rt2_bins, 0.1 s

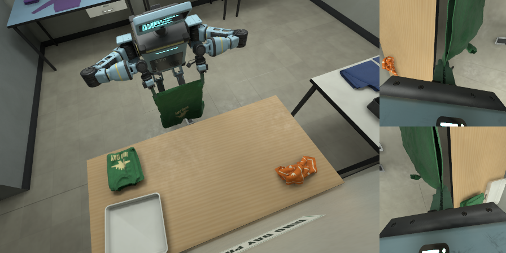R 422 -170 217, 47 8 -88, 87 12 47, 3. L 424 175 215, 47 -7 -88, -87 12 -48, 3. Base. Camera 1238 -131 1131, -48 10 -87, 32 94 -7

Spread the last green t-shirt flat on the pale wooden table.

0 128 128 128 128 128 128 244 128 128 128 128 128 128 255 142 128 128
